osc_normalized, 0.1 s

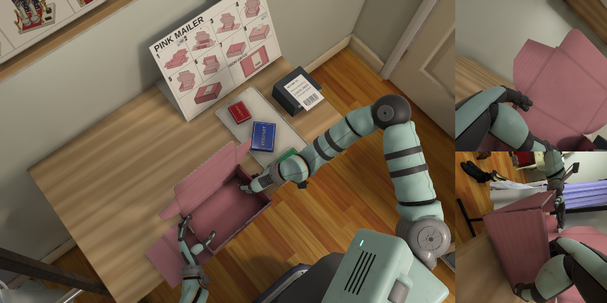R 503 -64 897, 58 3 -82, 1 100 5, 28, tips 13 19 104, 18 59 105, 3 60 105. L 478 144 934, 30 -95 -8, -95 -29 -12, 69, tips 15 0 105, 18 -82 105, 6 -80 105. Base. Camera 217 257 2222, 28 -23 -93, -64 -77 0

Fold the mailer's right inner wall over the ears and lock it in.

[-0.046, 0.003, 0.114, -0.003, 0.139, 0.007, 0.31, 0.000, 0.000, 0.000, 0.000, 0.000, 0.000, 0.000, 0.000, 0.000, -0.021, 0.037, 0.074, 0.066, -0.027, -0.015, -0.75, 0.000, 0.000, 0.000, 0.000, 0.000, 0.000, 0.000, 0.000, 0.000, 0.000, 0.000, 0.000]
